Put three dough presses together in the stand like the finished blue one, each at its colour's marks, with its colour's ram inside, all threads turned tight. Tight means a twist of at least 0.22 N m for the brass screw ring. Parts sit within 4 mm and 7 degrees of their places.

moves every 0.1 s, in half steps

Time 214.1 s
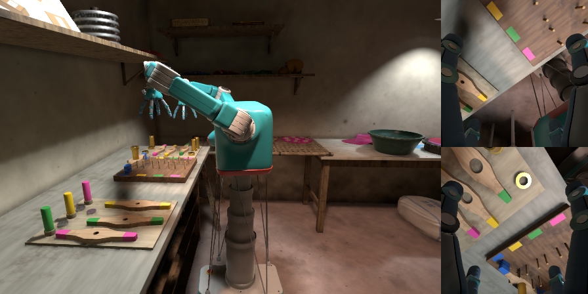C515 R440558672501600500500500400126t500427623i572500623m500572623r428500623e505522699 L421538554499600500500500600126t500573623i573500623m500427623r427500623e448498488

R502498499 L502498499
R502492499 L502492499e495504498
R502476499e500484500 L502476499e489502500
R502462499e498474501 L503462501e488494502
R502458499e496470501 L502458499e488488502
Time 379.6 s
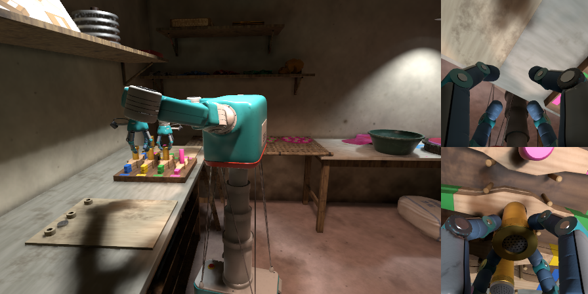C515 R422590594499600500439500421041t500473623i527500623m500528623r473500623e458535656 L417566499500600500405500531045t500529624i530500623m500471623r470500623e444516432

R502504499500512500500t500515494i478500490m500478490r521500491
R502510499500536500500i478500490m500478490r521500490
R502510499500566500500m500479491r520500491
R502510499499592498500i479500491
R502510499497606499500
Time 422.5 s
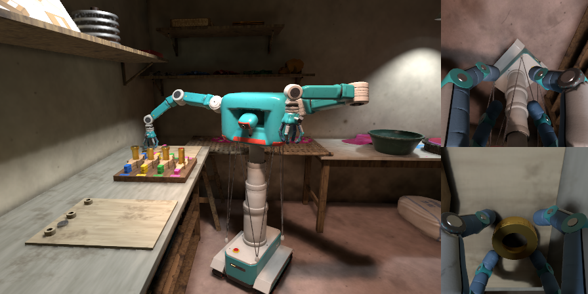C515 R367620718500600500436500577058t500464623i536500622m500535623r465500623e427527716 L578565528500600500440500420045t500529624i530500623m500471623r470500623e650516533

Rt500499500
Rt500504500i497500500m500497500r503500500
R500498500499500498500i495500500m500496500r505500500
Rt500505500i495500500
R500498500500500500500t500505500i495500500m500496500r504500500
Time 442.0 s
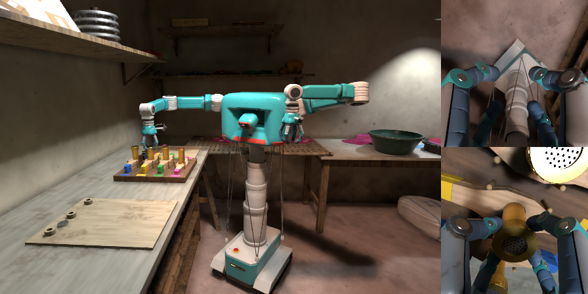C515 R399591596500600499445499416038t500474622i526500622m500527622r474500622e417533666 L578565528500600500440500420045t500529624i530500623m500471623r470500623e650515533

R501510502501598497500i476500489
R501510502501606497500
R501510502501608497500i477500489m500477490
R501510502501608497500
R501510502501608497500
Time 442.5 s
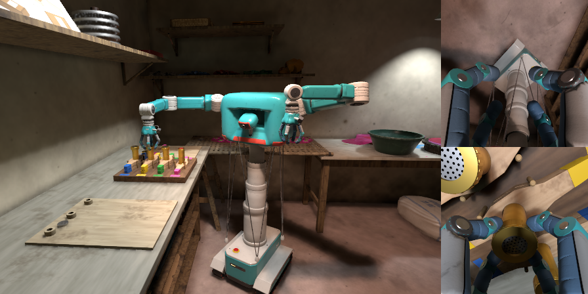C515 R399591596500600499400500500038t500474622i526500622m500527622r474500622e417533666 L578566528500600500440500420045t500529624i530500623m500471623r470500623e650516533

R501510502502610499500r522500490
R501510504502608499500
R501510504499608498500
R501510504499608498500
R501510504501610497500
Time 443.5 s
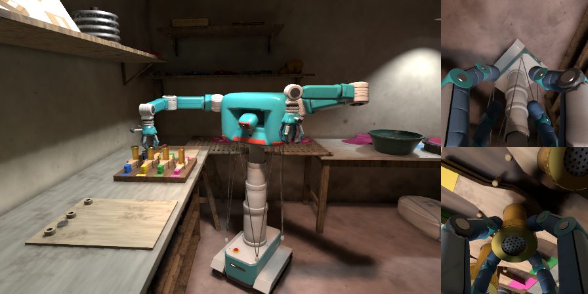C515 R399591596500600499543501590038t500474622i526500622m500526622r474500622e417533666 L578566528500600500440500420045t500529624i530500623m500471623r470500623e650516533

R503510503501608497500
R503510501501608497500
R503510501501608497500
R503510501502608499500
R503510501500608500500
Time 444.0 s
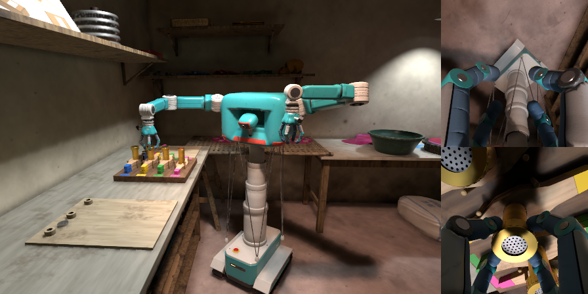C515 R399591596500600500599500512038t500474622i526500622m500526622r474500622e417532666 L578565528500600500440500420045t500529624i530500623m500471623r470500623e650516533

R503510501499608498500
R503510501499608498500
R503510501501608497500
R503510501501608497500
R503510501501608497500
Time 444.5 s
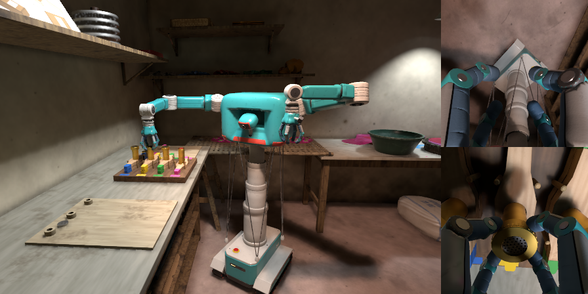C515 R399591596500600500563500422038t500474622i526500622m500526622r474500622e417532666 L578565528500600500440500420045t500529624i530500623m500471623r470500623e650516533

R503510501499608498500
R503510501499598498500t500510496i484500494m500485494r516500494
R501510502501564497500t500502499i496500499m500496499r504500499
R501510502502532499500t500499500i501500500m500501500r499500500
Rt500498500i502500500m500502500r498500500
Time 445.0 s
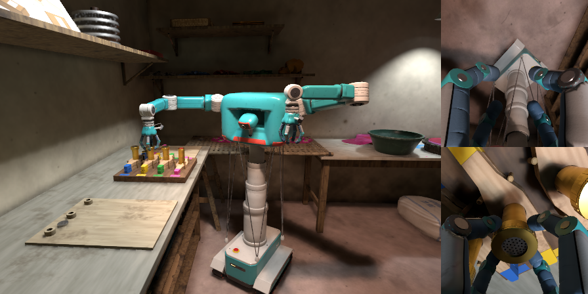C515 R399592596500600500507500400042t500473622i527500622m500528622r472500622e417532666 L578566527500600500440500420045t500529624i530500623m500471623r470500623e650516533

R501506502500504500500t500497500i503500500m500503500r497500500
Rt500495500i505500500m500505500r495500500
Rt500494501i506500501m500505501
Rr496500501
R500498500i503500501
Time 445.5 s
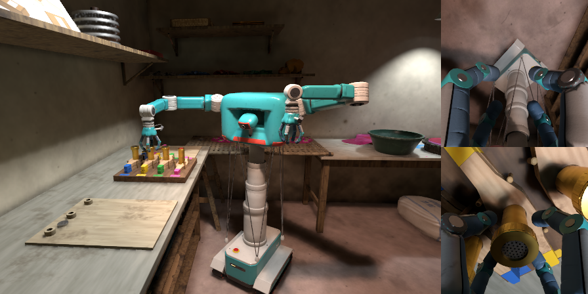C515 R399593596500600500506500400054t500466623i533500623m500534623r466500623e417533666 L578565527500600500440500420045t500529624i530500623m500471623r470500623e650516533

R500498500500482500500t500498500i502500500
R501498502500458500500t500499500m500501500r499500500
R503496501500442500500i501500500
R503494501500434500500
R500494500498430501500
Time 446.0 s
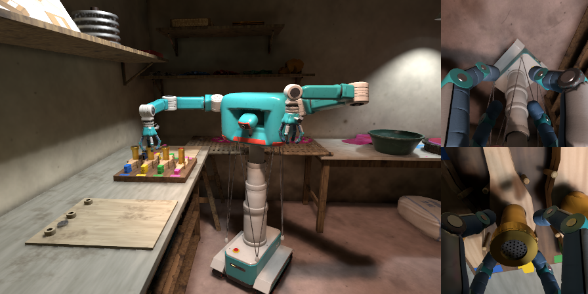C515 R399592596501600500551500414056t500465623i535500623m500535623r465500623e417533666 L578565527500600500440500420045t500529624i530500623m500471623r470500623e650516533

R501496502498428501500
R501496502501428502500
R501496502501428502500
R500494500500430500500
R501494502500430500500
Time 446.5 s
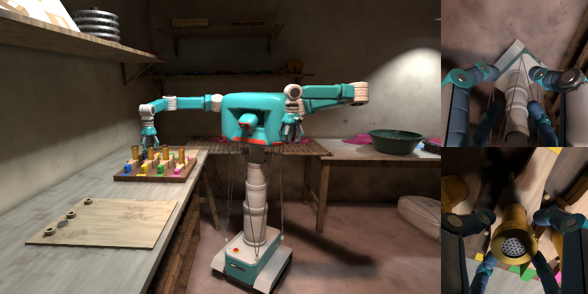C515 R399592596500600500594500465056t500465623i535500623m500535623r465500623e417533666 L578566527500600500440500420045t500529624i530500623m500471623r470500623e650516533

R503496501498428501500e498490501
R503496501498428501500
R501494502501430502500
R501496502501430502500
R500496500500428500500
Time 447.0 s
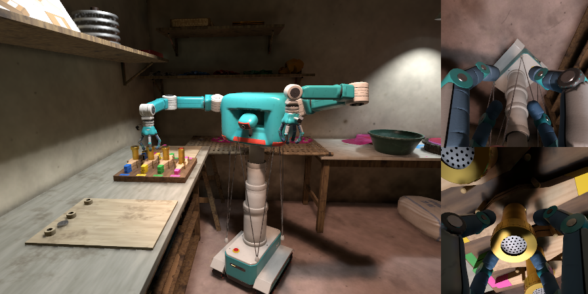C515 R399591596500600500595500532056t500465623i535500623m500535623r465500623e417532666 L578566527500600500440500420045t500529624i530500623m500471623r470500623e650516533

R501496502500428500500
R501494502498430501500
R501494502498430501500
R501496502501428502500
R501496502501428502500
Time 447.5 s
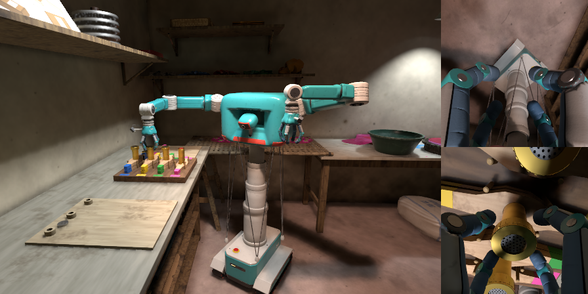C515 R399591596500600500554500584056t500465623i535500623m500535623r465500623e417532666 L578565527500600500440500420045t500529624i530500623m500471623r470500623e650516533

R501494502500430500500
R501494502500430500500
R501496502498428501500
R502496499498428501500
R500494500501428502500
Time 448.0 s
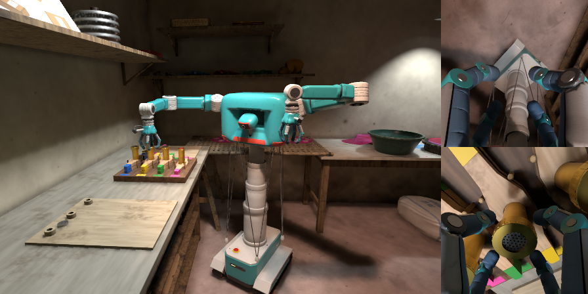C515 R399590596500600500489500599056t500465623i535500623m500535623r465500623e417533666 L578565527500600500440500420045t500529624i530500623m500471623r470500623e650516533

R501494502501430502500
R501494502500430500500
R501496502500428500500t500502500i498500500m500498500r502500500
R503496501500428500500t500505500i495500500m500496500r505500500
R503496501500430500500m500496500
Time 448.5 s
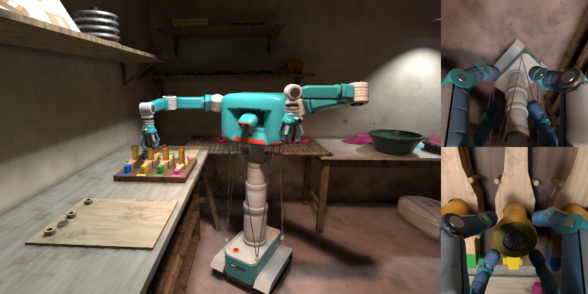C515 R399590596500600500429500570051t500468623i532500623m500533623r468500623e417533666 L578566527500600500440500420045t500529624i530500623m500471623r470500623e650516533

R501494502498428501500t500505500i495500500m500496500r505500500
R501494502498430501500t500505500i495500500m500496500r505500500
R501496502500454500500t500504500i495500500m500496500r505500500
R501498502500482500500i500500501m500496500
Rt500506498i492500497m500493498r507500498
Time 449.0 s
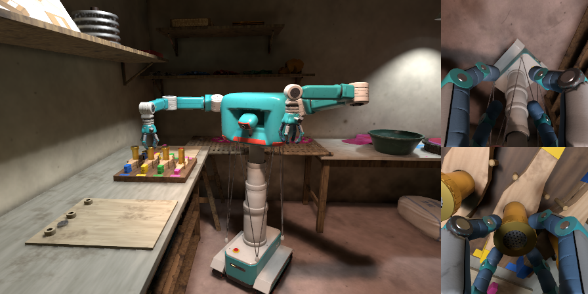C515 R399589596500600499406501535042t500473623i529500624m500528623r473500623e417533667 L578566527500600500440500420045t500529624i530500623m500471623r470500623e650516533

R501498502t500513495i481500492m500483493r517500493
Rt500518492i474500487m500476489r524500488
Rt500519491i473500487m500474488r526500487
Rt500519491i472500486m500474487r527500486
R501504502500512500500t500520491m500473487
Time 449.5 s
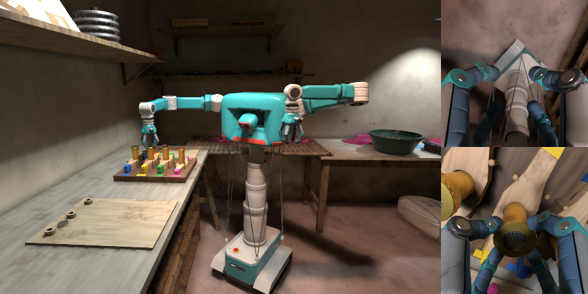C515 R399589596500600499407501537038t500474622i526500622m500526622r474500622e417533667 L578566527500600500440500420045t500529624i530500623m500471623r470500623e650516533

R500512500500530500500r527500486
R500514500502558499500
R501514502502584499500
R501514502502598499500
R501514502501602497500e500498500
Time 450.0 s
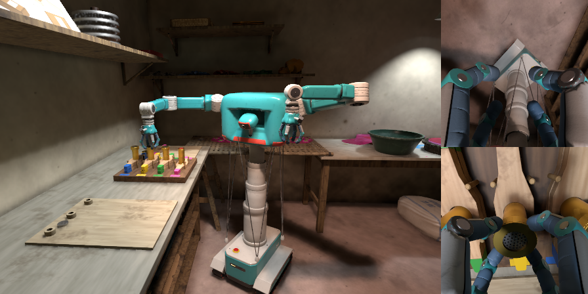C515 R399590596500600499452500587038t500475622i526500622m500527622r475500622e417533666 L578566528500600500440500420045t500529624i530500623m500471623r470500623e650516533

R501514502501602497500
R501514502501602497500
R501514502501602497500
R501514502501602497500
R501514502502602499500i472500486m500473487
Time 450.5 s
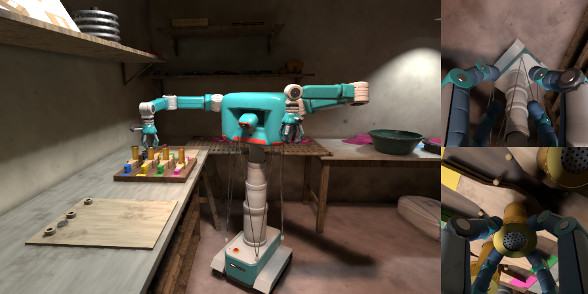C515 R399590596500600499544501590038t500475622i526500622m500526622r474500622e417532666 L578566528500600500440500420045t500529624i530500623m500471623r470500623e650516533

R501514502502602499500
R501514502501600497500t500520490
R501514502501602497500
R501514502501602497500
R501514502501602497500i471500485m500472486r528500485
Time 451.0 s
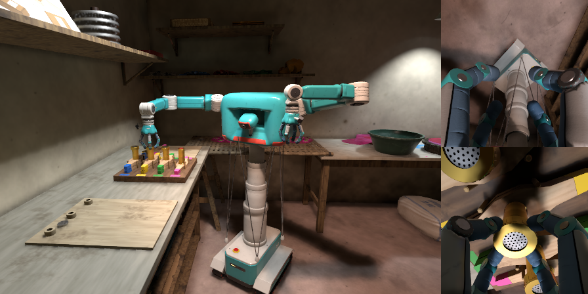C515 R399590596499600499599501516038t500475622i526500622m500526622r474500622e417532666 L578566528500600500440500420045t500529624i530500623m500471623r470500623e650516533

R503514501501602497500
R503514501501600497500
R503514501499568498500t500521489i470500484m500471485r529500484
R503512501499526498500
Rm500470484r530500484
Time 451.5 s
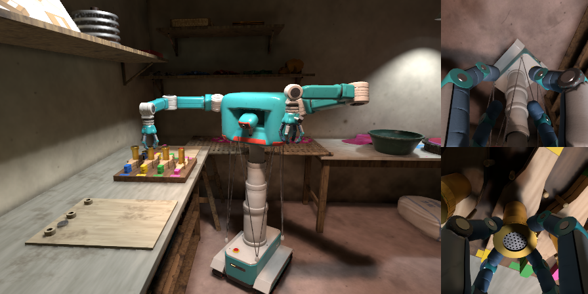C515 R399590596500600499591500459038t500475622i526500622m500526622r474500622e417532666 L578565528500600500440500420045t500529624i530500623m500471623r470500623e650516533

Rt500522489i469500483r531500483
R501514502i468500483m500469483r531500482
R501518504500504500500
R503524503502510499500
R503530503501516497500
R501534504501524497500
